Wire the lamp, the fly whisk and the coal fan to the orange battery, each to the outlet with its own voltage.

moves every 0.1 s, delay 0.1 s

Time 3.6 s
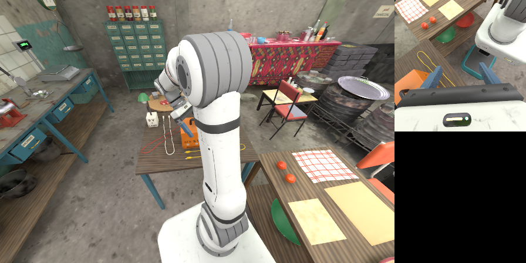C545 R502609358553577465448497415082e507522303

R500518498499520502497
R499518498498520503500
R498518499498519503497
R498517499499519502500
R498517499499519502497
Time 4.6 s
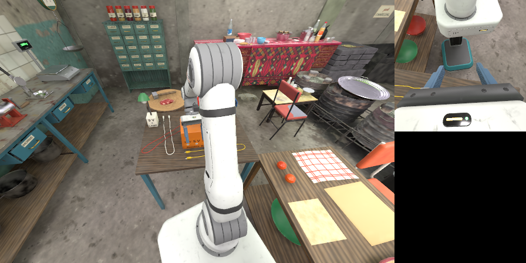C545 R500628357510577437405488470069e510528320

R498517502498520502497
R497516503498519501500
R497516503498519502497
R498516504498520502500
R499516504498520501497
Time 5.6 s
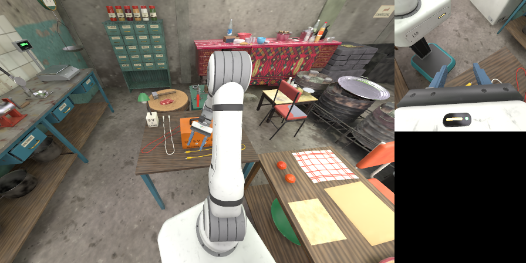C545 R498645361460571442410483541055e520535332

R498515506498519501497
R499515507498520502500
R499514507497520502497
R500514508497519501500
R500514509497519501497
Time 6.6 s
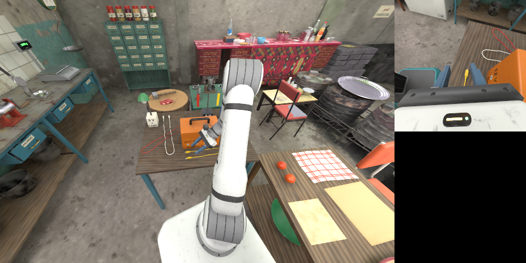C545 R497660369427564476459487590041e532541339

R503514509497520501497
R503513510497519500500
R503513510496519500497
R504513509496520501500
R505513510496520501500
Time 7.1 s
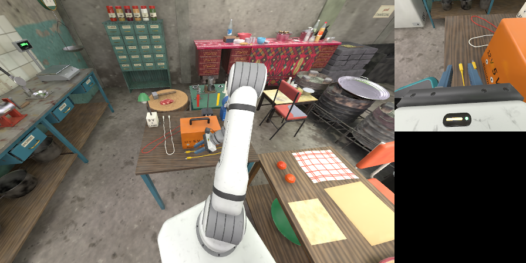C545 R499667374422562499494493600034e536544342

R506513510496519500500
R505512509496518500500
R505510507497515500500
R504507506498511500500
R502505504499507500500
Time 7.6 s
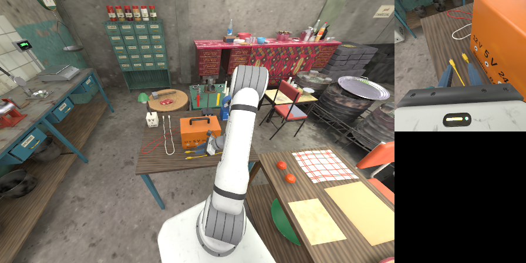C545 R501673379424562519525500597034e539547344

R501503502499504500500
hold
hold
hold
R495503502
R490507504500500501500
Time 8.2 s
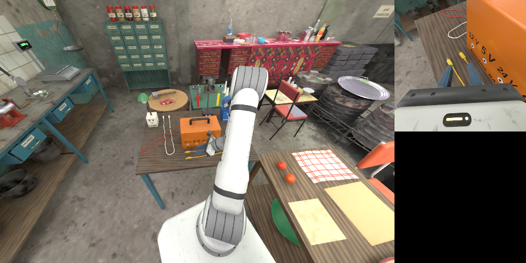C545 R502674380425562522530501595034e539548345

R482513508501500502500
R477516511502500503500
R474519512502501503500
R475519512502501503500
R479518510
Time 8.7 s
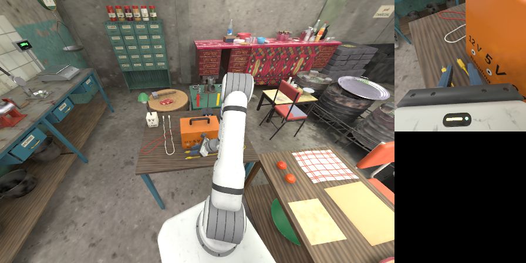C545 R491682385423559524530500595034e534555353

R485516508
R491512504
R496507501
R499503500500500501500
hold
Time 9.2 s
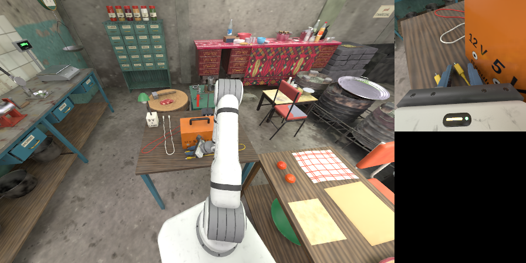C545 R485688388422558525530500595034e529563359

R500501500500500500500
R500501500500500499466
hold
hold
hold
hold
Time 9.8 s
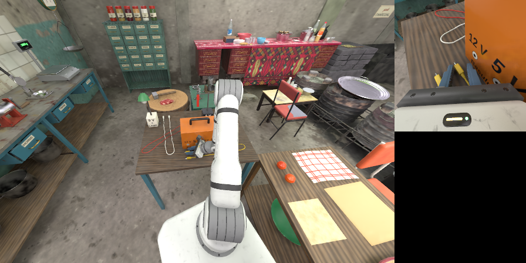C545 R485688388422557525530500595026e529563359

R499501499500500500500
hold
hold
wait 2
R502495499
R503487498499500499500
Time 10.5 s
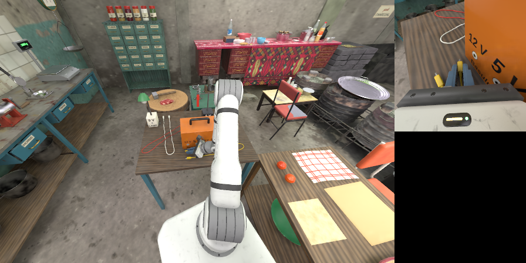C545 R485688388422557525531500595012e529563359

R502474495497502498500
R498465492495503496500
R489465489491506494500
R480470488489509491500
R473474492489511490500
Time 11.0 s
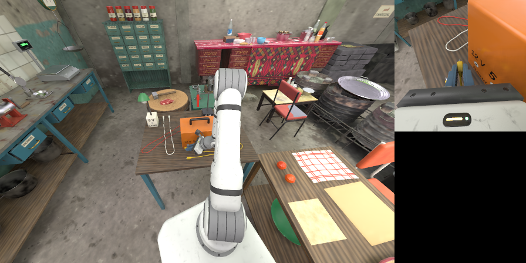C545 R484676385426563524535505593012e525548348

R470477499490512490500
R466478510492513491500
R462479519494514492500
R460480525496515493500
R459483528498515494500
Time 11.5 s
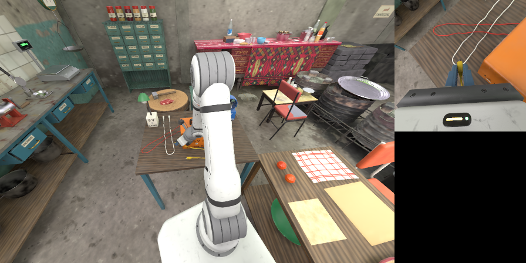C545 R468664386444579527557512581012e509534330

R458488531500515494500
R458493532501516495500
R461498531502516496500
R465502529503516497500
R466505530505516498500
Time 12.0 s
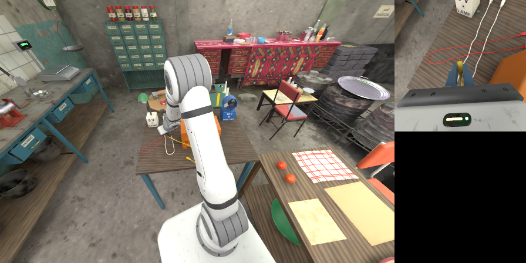C545 R447659402462584540578506562012e494536328

R465508531507516498500
R465512531509516500500
R466514531511516502500
R467517530513515503500
R470521528513514504500
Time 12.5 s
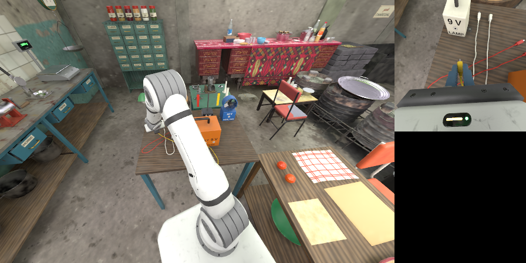C545 R429664418478578559592498538012e478548334

R474524526513513504500
R478526525513512505500
R483525524511509504500
R489521523508506503500
R495513518505503502500
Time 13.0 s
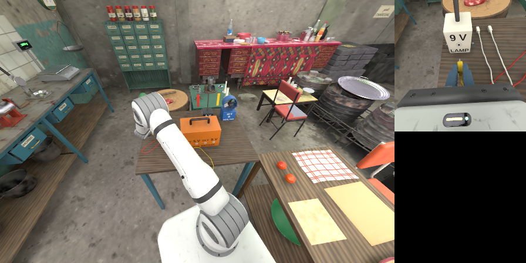C545 R416675432488561578599499516012e463569340

R499506511
R500501506
hold
R500501500500501500500
hold
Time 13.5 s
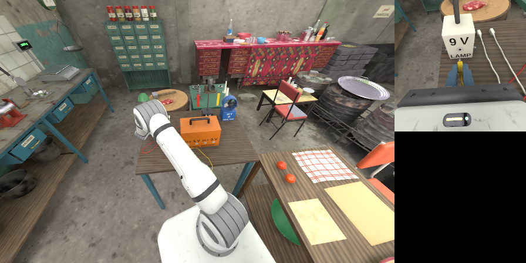C545 R414679438489557581599500514012e460576343

hold
R501499501
R500499509
R499499516
R499500517
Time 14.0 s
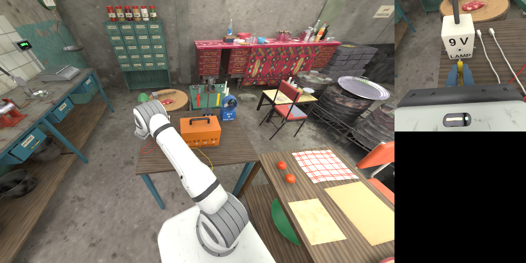C545 R414679439490557581599500513012e460577344

R499499513
R499499509
R499499508
R499499508
R499499508
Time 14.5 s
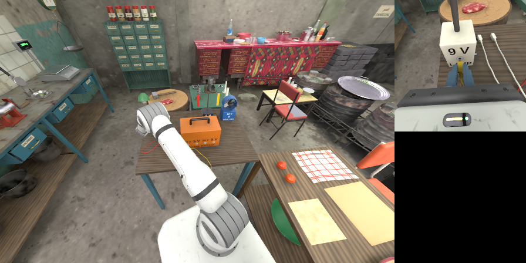C545 R413679445490557581599500513012e461580346

R499499510
R499499511
R499499510
hold
R500499503
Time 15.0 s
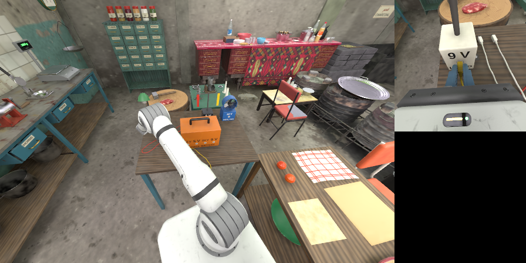C545 R413679448490558581599500513012e461582348

R500499501
R500499499
R500499498
hold
hold
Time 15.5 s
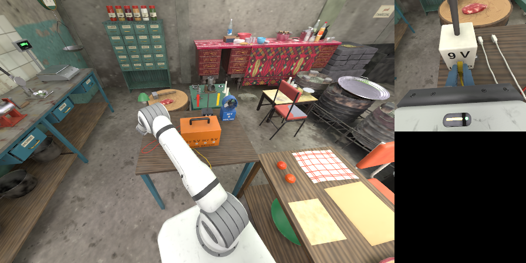C545 R413679448490557581599500513012e462582347

hold
R500499498500500500510
hold
hold
hold
R501497498
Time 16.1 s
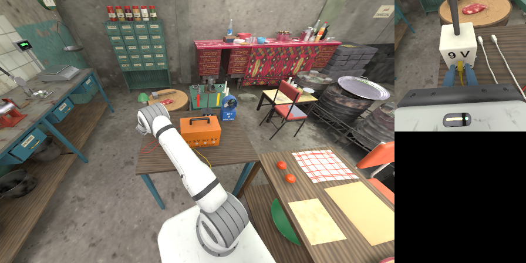C545 R413678447490557581599500513022e461581347

R501491495
R503480488499499499500
R507469480497498498500
R514467473494495497506
R522474468490492496500
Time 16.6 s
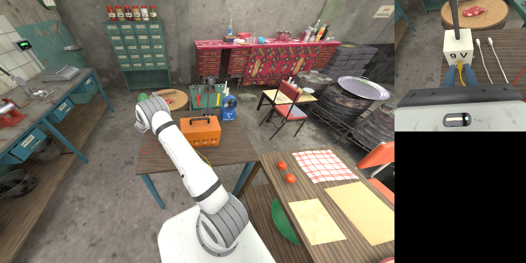C545 R415669441489560580599498515022e463573343

R528483466487489495512
R530488465486487495500
R533491463487486495500
R535492460488485496500
R538494458489485497500
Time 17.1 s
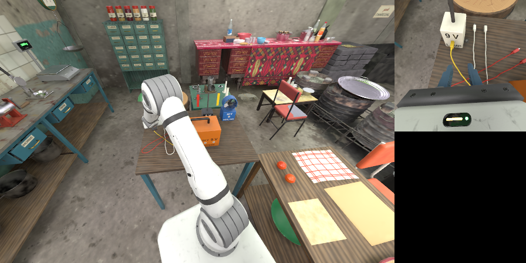C545 R430661423479576561593496536034e477551335

R539497457490485498500
R540501457491484498500
R540503457493485499500
R541505458495486500500
R542507460496486501500
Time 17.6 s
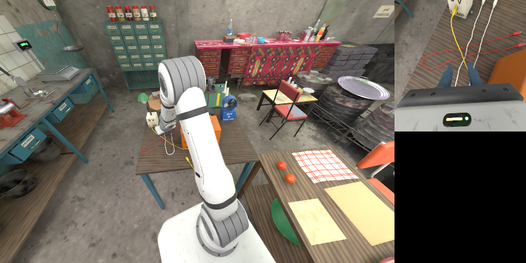C545 R449660401468585542580500560034e492537327

R543510463497486501500
R544513465498487501500
R544515467499488501500
R545515469501489500500
R545516471502490500500
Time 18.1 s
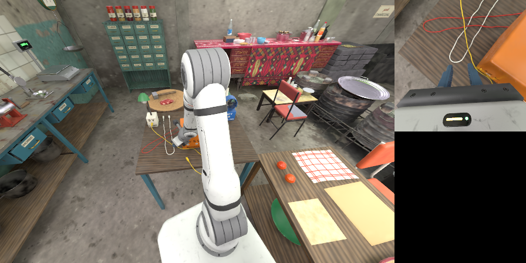C545 R472665382458585531563504577034e506532325

R544517473502490501500
R539517476502492501500
R531514480502494500500
R521510486502495499500
R512505492
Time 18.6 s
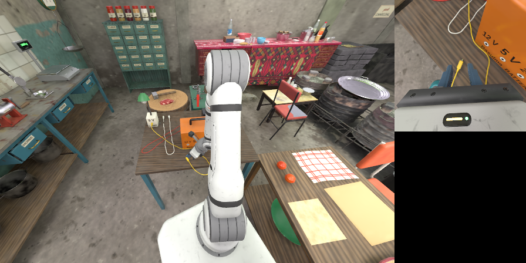C545 R491673370452583528551501586034e519534330

R506502497
R502501499500500500500
hold
hold
hold
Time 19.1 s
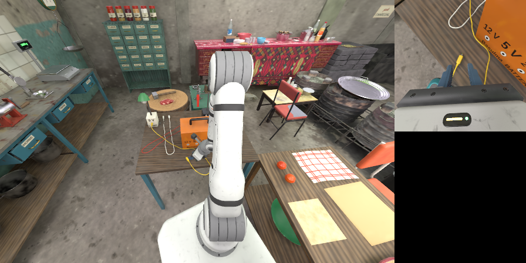C545 R493674368452583527550500587034e521535332

R497503501
R495508502
R491515503
R488519505
R486521505
R487521505
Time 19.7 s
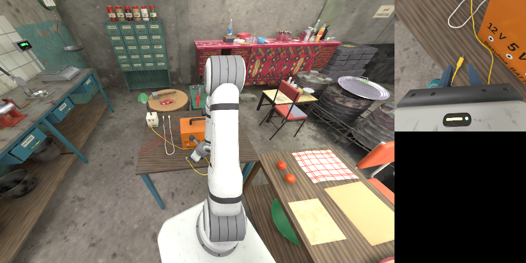C545 R490680370452583527550500587034e518539338

R489519505
R492516504
R495511502500499500500
R498505501
R500502500
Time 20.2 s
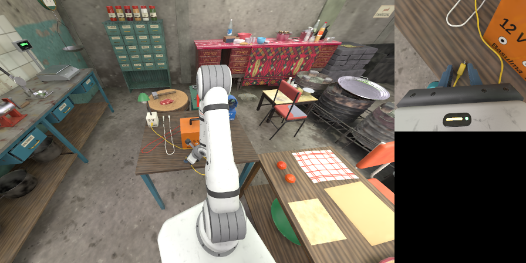C545 R485689372452584527549500587034e514547346

hold
R500500499500500500466
hold
hold
hold
hold
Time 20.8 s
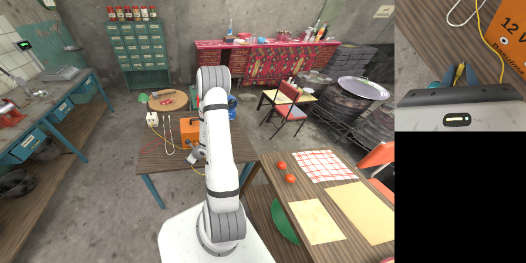C545 R485689372452583527549500587020e513548347

hold
hold
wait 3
R500494500
R501487501500501501500
R507477505500505501500
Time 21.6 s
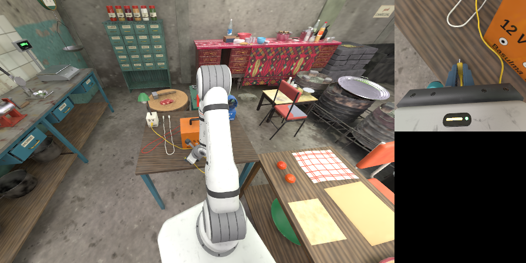C545 R485687372452583527549500587012e514547346

R514471509499509501500
R522475513498513501500
R528485515498516502500
R531492516498518502500
R532494515498518502500
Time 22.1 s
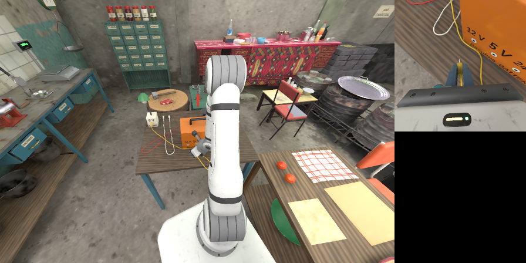C545 R495677377456583535566504575012e520538337

R533495513498518502500
R534497511498518502500
R534498509498519502500
R533498507499519502500
R533499505499518503500
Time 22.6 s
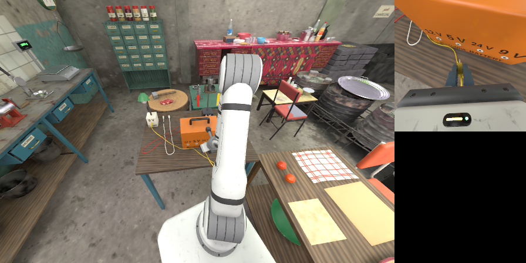C545 R512675383466583545587510549012e528537334

R534500505499518503500
R533502505498518502500
R531504505498517502500
R525508507499514501500
R518510508500510501500
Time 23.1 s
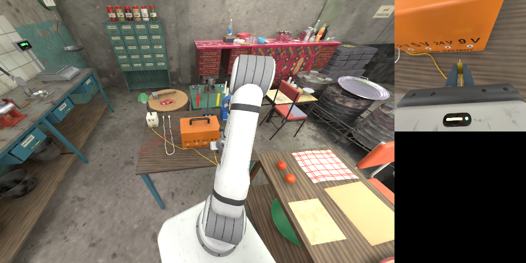C545 R529676386477583552597515519012e536537334

R509509507500505500500
R503506504500502500500
hold
hold
hold
R500500506
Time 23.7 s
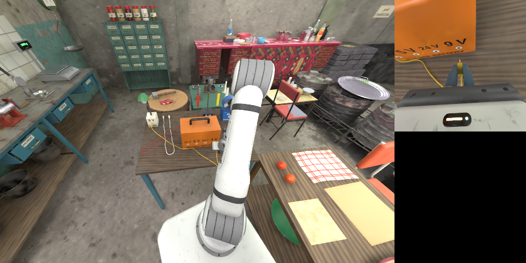C545 R532680388480582553598516512012e538541338

R499500512
R498500514
R498499512
R499499509
R499500508
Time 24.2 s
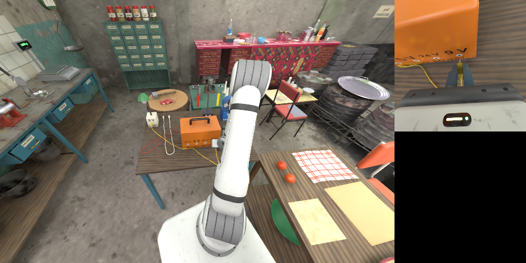C545 R532680393480583553598516512012e537542339

R499500508
R499500508
R498500510
R498500511
R498500510
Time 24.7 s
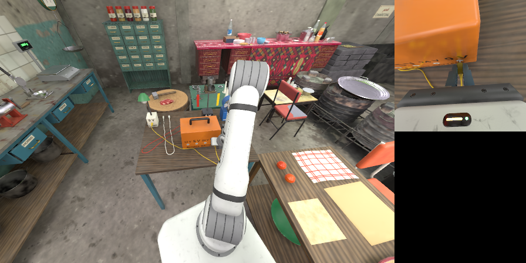C545 R531679397480583552598516512012e536542340

hold
R499500503
R500500500
R500500499
R500500498
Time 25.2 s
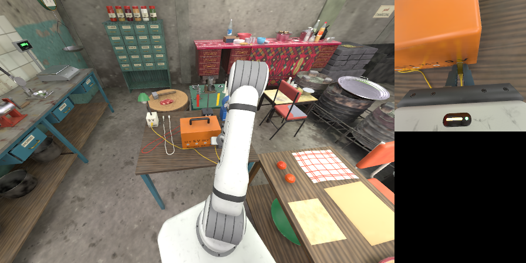C545 R531679397480583553598515512012e536542340

hold
hold
R500500498499500500510
hold
hold
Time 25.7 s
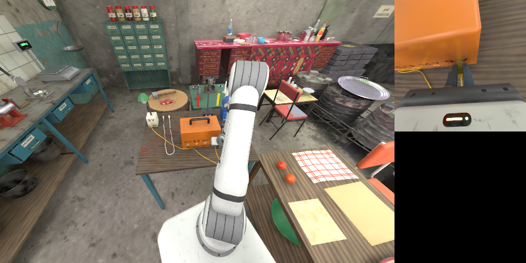C545 R531680397480583553598516512014e536542340

R500499499
R501496498
R502490495
R501479491
R498466487500501500500
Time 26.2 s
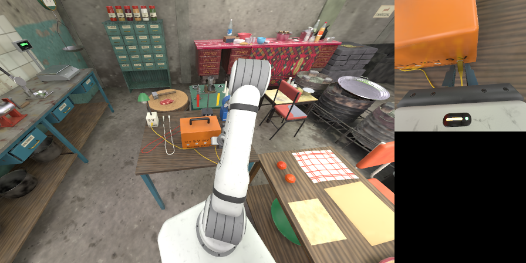C545 R532677396480583553598516512022e536541338

R489458487500503500506
R476457491499505500500
R465461498499506500512
R458465502499507500500
R456468506499508501500
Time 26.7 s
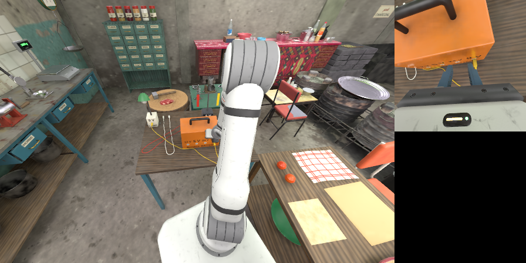C545 R521656392485583553599515504034e527527318

R454471510499509501500
R453476515498509501500
R453481520498509500500
R453485523498510500500
R453490524498511500500
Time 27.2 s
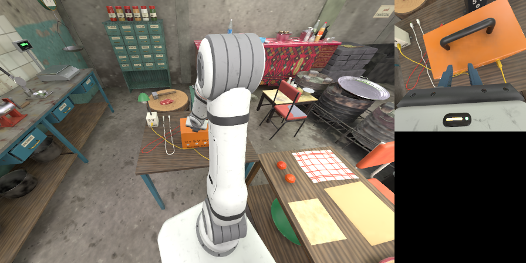C545 R497643399494585553598515487034e515523309

R453495526499511500500
R454499528499512499500
R456503530500514499500
R458507531500515498500
R463514533500516498500
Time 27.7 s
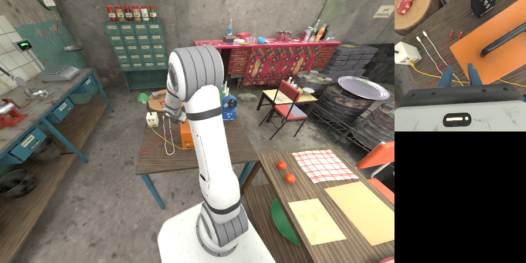C545 R473642414507586551593513464034e501530319

R469521534500518497500
R477527535501518497500
R486532534501518496500
R496535533501518496500
R504536531502518495500
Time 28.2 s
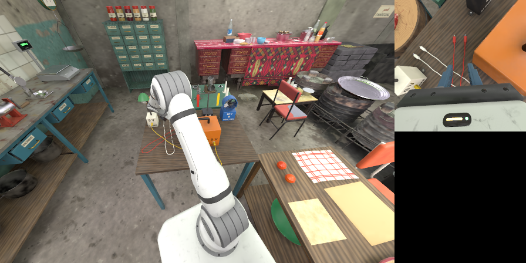C545 R461655432529584545577508437034e483549338

R510535529502518494500
R515532527502518494500
R519527525502517493500
R522521522501517493500
R521514517501515493500
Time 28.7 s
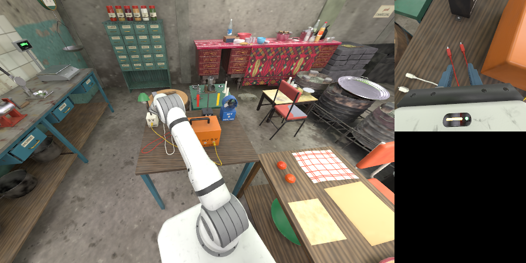C545 R468672446551579534553502415034e476576354

R518509512501512494500
R512504507501508496500
R507501504500505498500
R504499502
hold
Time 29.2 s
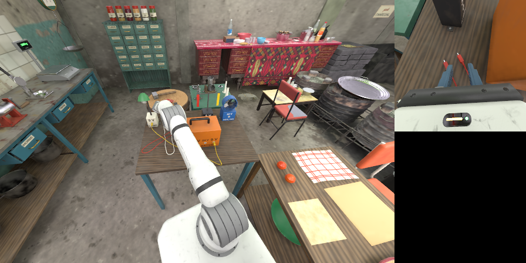C545 R474675451562575525538499407034e476593361

hold
hold
hold
R503503500
R506508502
R511513504500499499500
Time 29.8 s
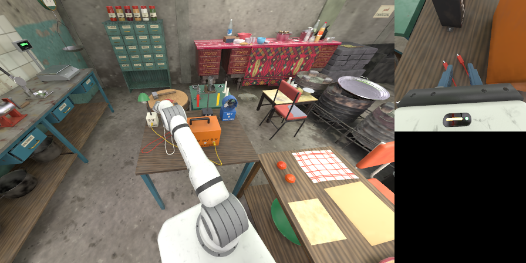C545 R475676451562574525538499408034e476593361

R514517505
R516519505500499500500
R516519506501499500500
R514518505
R510516503500499500500
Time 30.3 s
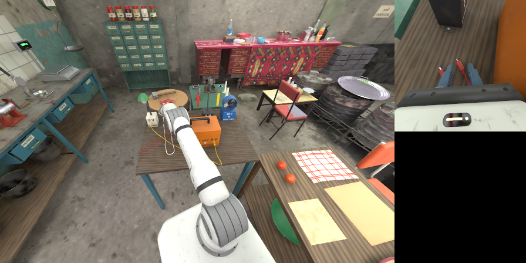C545 R483685454562574526539499408034e479597364

R505510502
R503505501
hold
hold
R501500500500500500466
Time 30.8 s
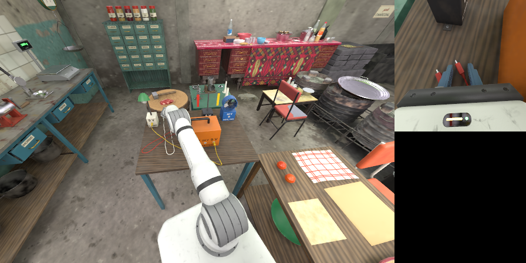C545 R485689455562574526540499408034e481600365

hold
hold
hold
hold
hold
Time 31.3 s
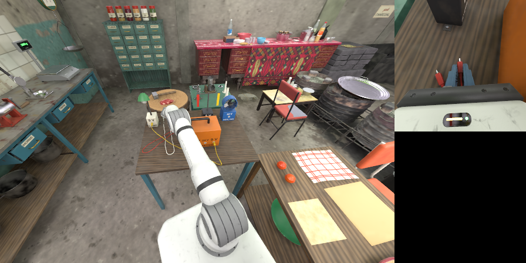C545 R485689455562574526540499408012e481600365

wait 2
R500494500
R498486502500499500500
R492477509500495499500
R484473516500491498500
R475479520500487496500
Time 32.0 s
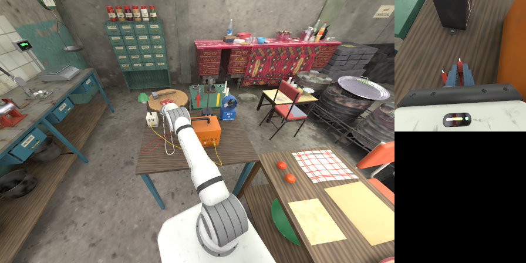C545 R483682457561573529544499410012e480598364

R469489518500483494500
R467494504499482493500
R469493487498483492500
R476491471498485492500
R483492461497488493500
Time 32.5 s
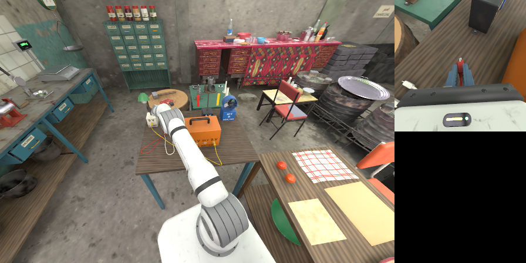C545 R467676459559567545568490427012e474597361

R489494454496489494500
R493495450496490494500
R495496447496489495500
R496497445495488495500
R497498443495488494500
